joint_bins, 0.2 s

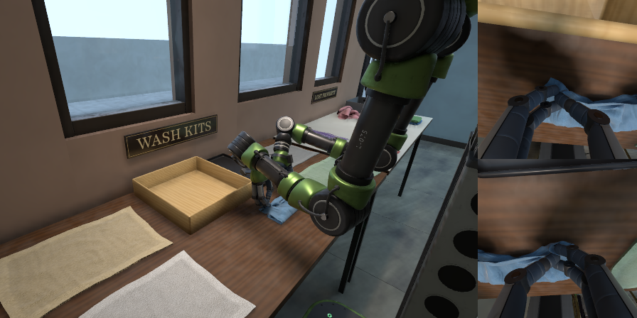R joints -11 4 97 45 -106 119, 403 -70 31, -34 0 -94, 2 -100 0, 0, tips 0 -4 144, 12 4 146, -12 -2 144. L joints -11 1 101 43 -103 117, 404 75 30, -26 0 -97, 1 -100 0, 0, tips 0 4 144, 12 -6 147, -12 2 145. Torso joints 643. Base. Camera -16 749 546, 58 -71 -41, -76 -64 4

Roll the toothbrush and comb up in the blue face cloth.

129 129 127 128 128 127 0 128 112 137 128 144 135 128 144 134 129 129 126 128 128 127 0 128 144 137 128 112 134 128 111 135 128 128 128 128
